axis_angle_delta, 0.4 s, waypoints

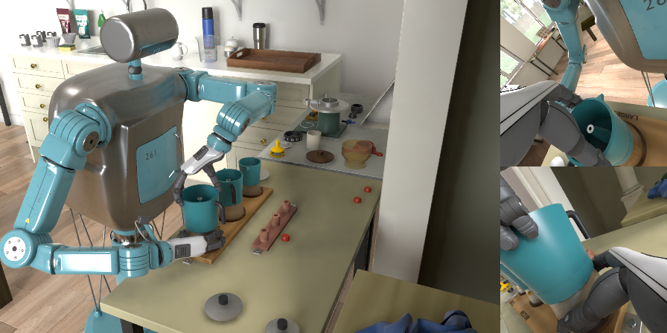R 373 -136 44, -23 92 -31, 97 25 0, 85, tips 16 -3 125, 24 97 127, 7 98 126. L 368 -132 164, 0 1 -100, 61 79 1, 95, tips 14 12 123, 21 -98 126, 3 -97 125. Base. Camera 937 -996 740, -39 81 -44, 90 43 -2

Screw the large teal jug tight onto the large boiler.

right position: 0.0 0.0 0.0; rotation: 0.33 0.07 0.94 0.2; gripper: 7.1; thumb: 0.0 4.1 -0.2; index: -0.1 -1.8 0.2; middle: -0.1 -2.5 -0.1
left position: 0.0 0.3 -0.1; rotation: -0.01 0.02 -1.00 36.2; gripper: 8.6; thumb: 0.0 0.0 0.0; index: 0.0 -0.1 0.0; middle: 0.0 -0.1 0.0
